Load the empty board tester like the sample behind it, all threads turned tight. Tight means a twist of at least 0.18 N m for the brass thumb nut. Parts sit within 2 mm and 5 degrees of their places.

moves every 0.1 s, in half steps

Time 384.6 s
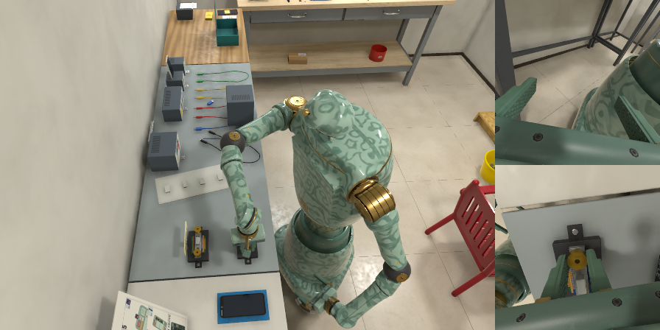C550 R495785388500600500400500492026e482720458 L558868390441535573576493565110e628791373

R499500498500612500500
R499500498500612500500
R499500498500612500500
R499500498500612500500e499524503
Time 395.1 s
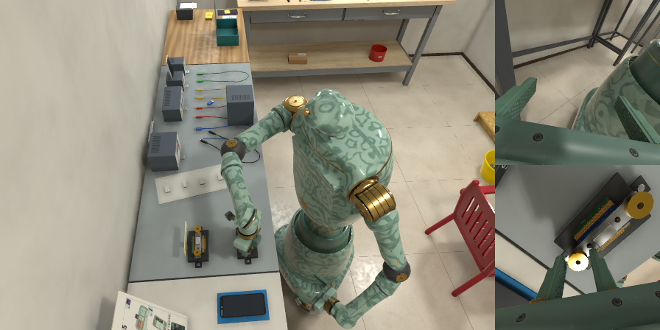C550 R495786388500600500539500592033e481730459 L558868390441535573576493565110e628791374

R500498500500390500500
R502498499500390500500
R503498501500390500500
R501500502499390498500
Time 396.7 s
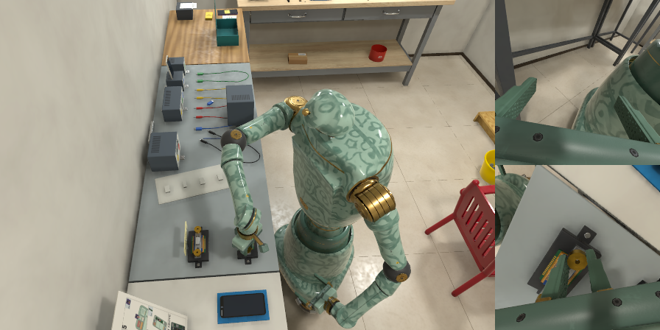C550 R495786388501600500439500420025e482717458 L559868390441535573576493565110e628791373

hold
hold
hold
R500500500500530500500
R500500500500562500500
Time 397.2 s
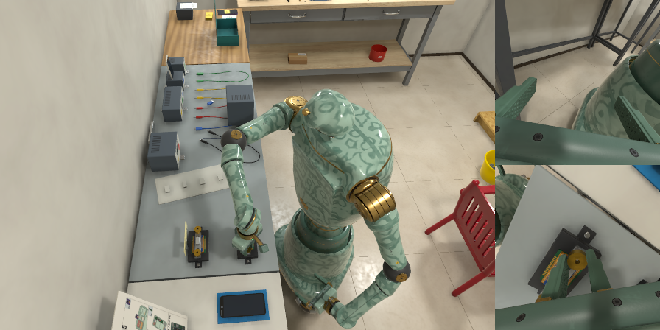C550 R495786388500600500434500425025e482717458 L559868390441535573576493565110e628791373

R500500500500588500500e496518501
R500500500500602500500
R500500500500608500500
R500500500500608500500
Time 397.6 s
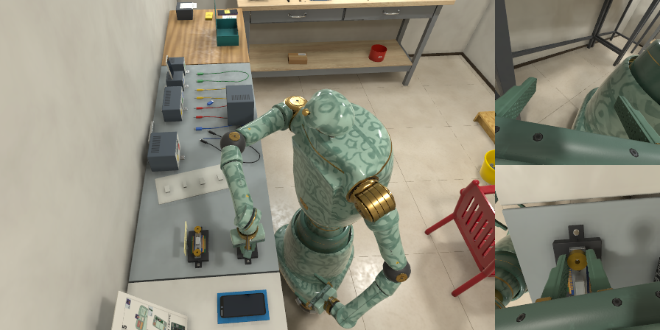C550 R495786388501600500401501487025e482720458 L558868390441535573576493565110e628791373

R499500498500592500500
R499500498500576500500
R499500498500566500500
R500500500500564500500
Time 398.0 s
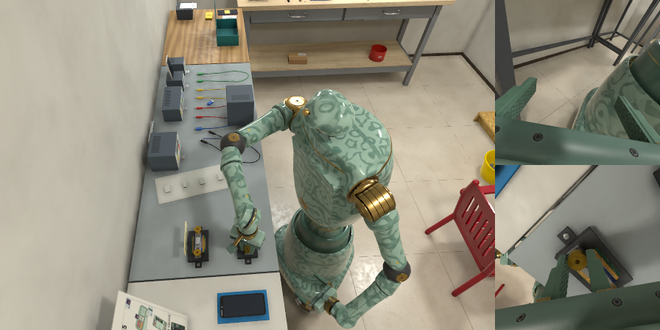C550 R495786388501600500411501545025e481722458 L559868390441535573576493565110e628791373

R500500500500566500500
R500500500500566500500
R499500498501564502500
R499500498501562502500
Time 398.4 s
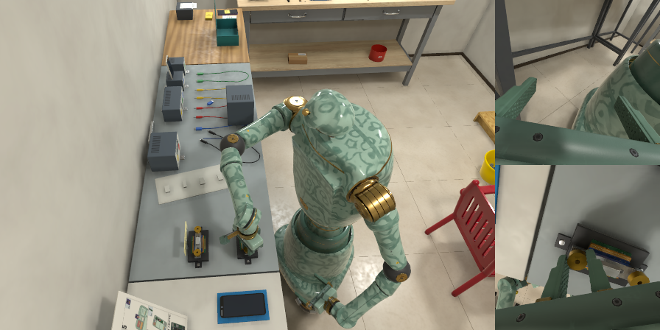C550 R495786388501600500437501578025e481724459 L559868390441535573576493565110e628791373

R500500500500546500500
R500500500500530500500
R500500500500522500500
R500500500500522500500
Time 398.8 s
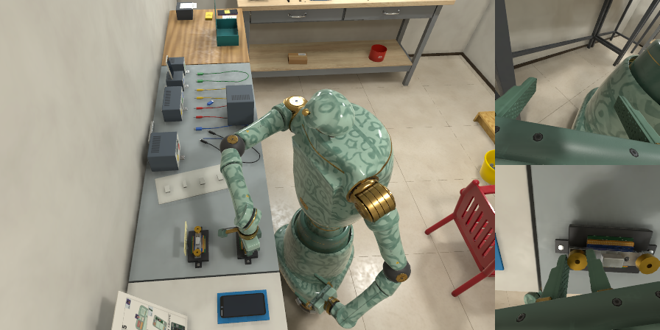C550 R495786388500600500466500594025e481725459 L559868390441535573576493565110e628791373

R500500500500522500500e500512500
R500500500500524500500
R500500500500538500500
R500500500500556500500
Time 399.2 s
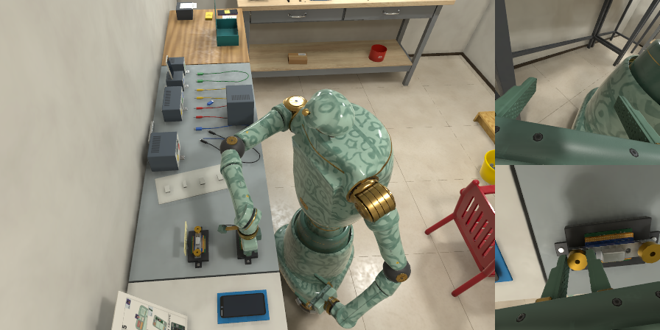C550 R495786388500600500482500598025e481727459 L558868390441535573576493565110e628791373

R500500500500564500500
R500500500500564500500
R500500500500564500500
R500500500500482500500
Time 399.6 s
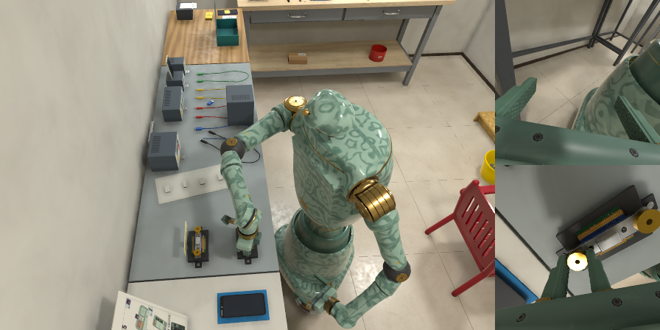C550 R495786388500600500532500595025e481729459 L558868390441535573576493565110e628791373

hold
hold
hold
hold
R500498500500498500512
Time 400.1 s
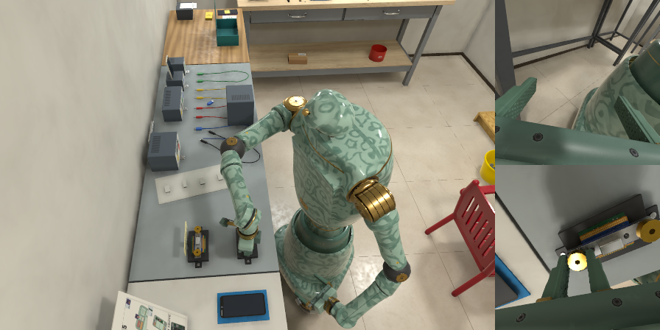C550 R495786388500600500514500599024e481728459 L558868390441535573576493565110e628791373

hold
hold
R503500501
R503494501500496500500
